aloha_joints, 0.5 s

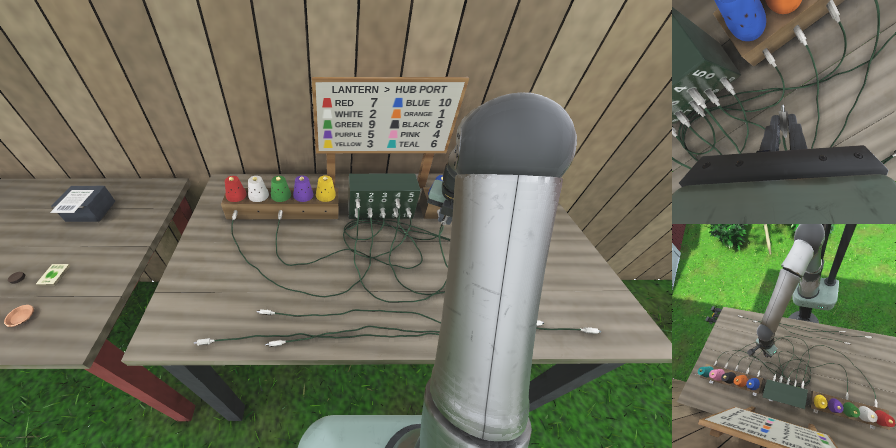R joints 2 30 -16 101 8 35 8, 591 -153 132, 22 -12 -97, -48 -88 0, 12. Torso joints 490. Base. Head 0 46. Camera 13 150 703, 70 0 -72, 0 -100 0
[0.027, 0.527, -0.286, 1.768, 0.141, 0.616, 0.132, 0.11, 0.490, 0.000, 0.000, 0.000, 0.000, 0.799]

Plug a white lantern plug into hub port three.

[-0.064, 0.608, -0.168, 1.624, 0.106, 0.663, 0.044, 0.00, 0.490, 0.000, 0.000, 0.000, 0.000, 0.799]
